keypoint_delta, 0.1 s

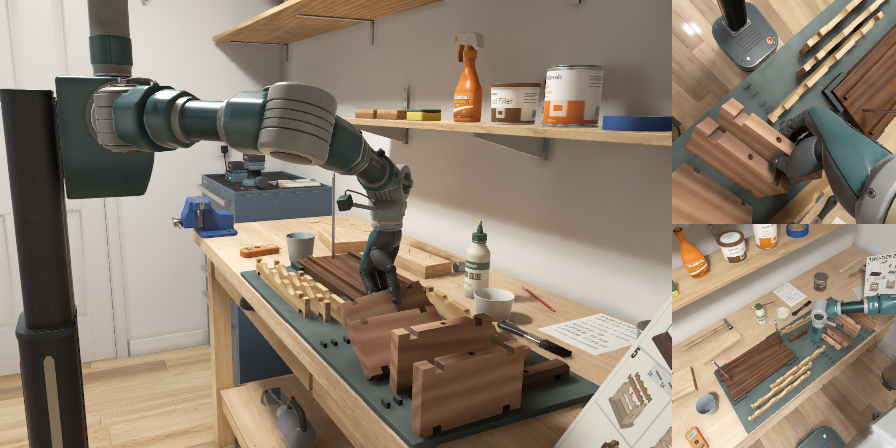R 103 354 988, 34 79 -51, -47 62 63, 16, tips 17 27 125, 24 59 126, 4 58 125, -13 57 121, -27 56 109. Base. Camera 448, 0 21 98, 100 -1 0

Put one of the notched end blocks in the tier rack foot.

R502495496491513512504493494t499533487i496481492m500494497r501496498l500500500 B500500500
